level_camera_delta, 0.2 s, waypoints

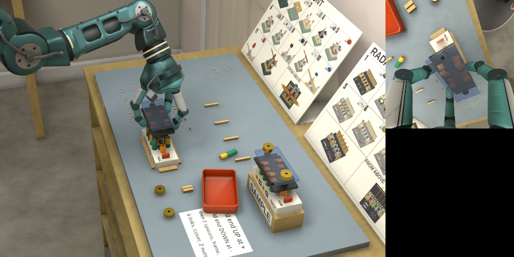R -53 793 1084, 0 100 1, -74 0 67, 64, tips 0 -37 152, 39 23 153, -33 19 152. Base. Camera 1737, 1 61 80, 100 -2 0

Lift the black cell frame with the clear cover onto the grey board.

R500493500500500500485t500502499i489494498m505500499 B500500500
